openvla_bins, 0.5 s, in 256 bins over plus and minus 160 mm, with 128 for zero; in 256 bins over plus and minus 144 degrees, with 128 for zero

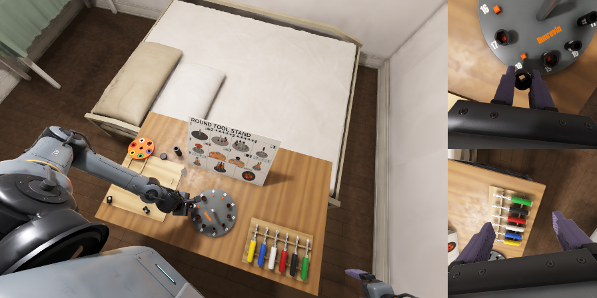R 401 430 578, 0 36 93, 12 93 -36, 94. L -155 267 902, 25 36 90, -4 93 -36, 26. Base. Camera 1012, 0 -36 -93

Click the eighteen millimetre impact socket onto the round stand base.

128 128 128 128 128 128 255 149 131 142 128 129 130 0 128 128 128
